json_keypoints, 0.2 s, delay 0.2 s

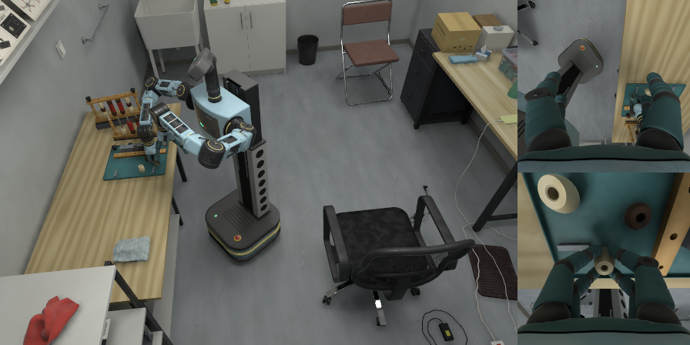R 344 -286 820, 0 0 -100, -59 -81 0, 6, tips 19 -10 132, 19 12 132, -19 13 132, -19 -11 132. L 349 37 1126, 0 0 -100, 81 -59 0, 112, tips 19 66 131, 19 -66 131, -19 -66 131, -19 66 131. Base. Camera 784 1250 2262, -41 -54 -74, -76 65 -5
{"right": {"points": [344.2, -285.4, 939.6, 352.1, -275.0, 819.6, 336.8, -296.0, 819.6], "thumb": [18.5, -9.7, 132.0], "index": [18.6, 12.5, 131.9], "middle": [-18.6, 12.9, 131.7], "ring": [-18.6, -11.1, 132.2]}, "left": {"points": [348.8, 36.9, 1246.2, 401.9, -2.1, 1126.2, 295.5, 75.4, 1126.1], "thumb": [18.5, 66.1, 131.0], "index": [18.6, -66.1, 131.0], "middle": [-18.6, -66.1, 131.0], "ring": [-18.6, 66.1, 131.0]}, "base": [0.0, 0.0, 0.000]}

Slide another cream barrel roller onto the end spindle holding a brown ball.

{"right": {"points": [343.9, -285.4, 941.8, 349.9, -277.4, 821.8, 338.2, -293.6, 821.8], "thumb": [18.6, -2.2, 127.6], "index": [18.6, -1.8, 125.4], "middle": [-18.6, -1.2, 125.2], "ring": [-18.6, 3.2, 124.9]}, "left": {"points": [348.7, 36.7, 1246.2, 401.9, -2.2, 1126.2, 295.4, 75.3, 1126.2]}}
